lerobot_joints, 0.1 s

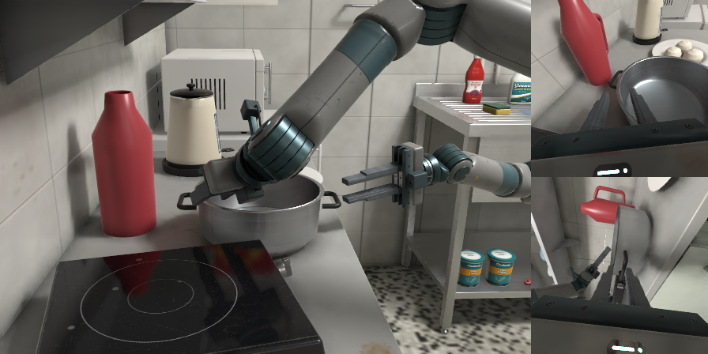R joints 50 6 -66 97 -152 27 -69, 624 288 939, 41 91 -10, -4 -9 -99, 28. L joints 115 10 127 90 119 75 55, 746 555 968, 82 -22 -53, -26 -97 1, 46. Torso joints 625. Camera 95 1126 1287, 64 -70 -31, -74 -67 1
{"right_j1.pos": 50.1, "right_j2.pos": 5.9, "right_j3.pos": -65.8, "right_j4.pos": 97.2, "right_j5.pos": -151.9, "right_j6.pos": 27.0, "right_j7.pos": -69.0, "right_grip.pos": 22, "left_j1.pos": 115.1, "left_j2.pos": 10.3, "left_j3.pos": 127.3, "left_j4.pos": 89.7, "left_j5.pos": 119.2, "left_j6.pos": 75.2, "left_j7.pos": 55.2, "left_grip.pos": 36, "t1.pos": 625.5}

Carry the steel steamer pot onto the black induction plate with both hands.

{"right_j1.pos": 49.4, "right_j2.pos": 2.9, "right_j3.pos": -65.2, "right_j4.pos": 92.0, "right_j5.pos": -148.8, "right_j6.pos": 24.8, "right_j7.pos": -74.4, "right_grip.pos": 22, "left_j1.pos": 112.5, "left_j2.pos": 10.2, "left_j3.pos": 129.1, "left_j4.pos": 87.2, "left_j5.pos": 121.7, "left_j6.pos": 73.1, "left_j7.pos": 55.0, "left_grip.pos": 36, "t1.pos": 625.6}
